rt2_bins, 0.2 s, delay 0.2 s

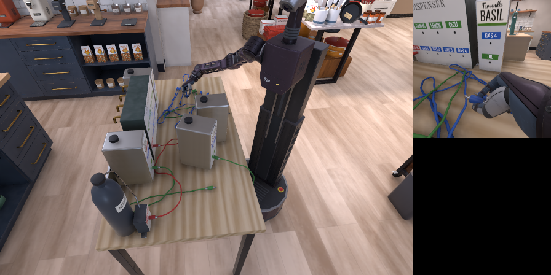R 180 -579 921, 45 48 -75, 73 -68 0, 4, tips 15 28 104, 14 51 106, 6 38 52, -8 36 47, -18 35 43. Base. Camera 1029 423 1830, -51 -49 -71, -69 72 0

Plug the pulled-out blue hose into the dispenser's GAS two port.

0 134 135 154 154 142 104 255 129 133 126 129 123 126 128 128 128 128 128 128 128 128 128 128 128 128
